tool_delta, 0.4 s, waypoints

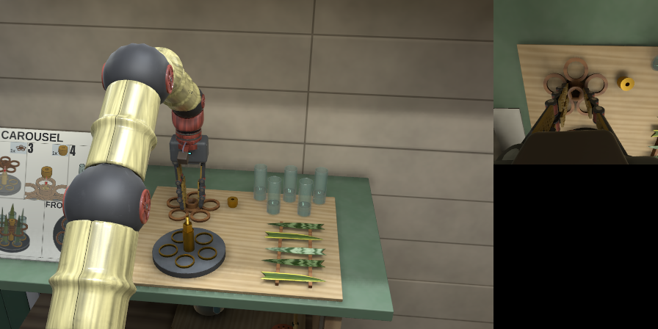R -137 769 1181, 0 100 -1, 100 0 -4, 32. Camera 1665, 0 49 87, 100 -1 0

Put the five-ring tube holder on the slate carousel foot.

R487501440500500488469
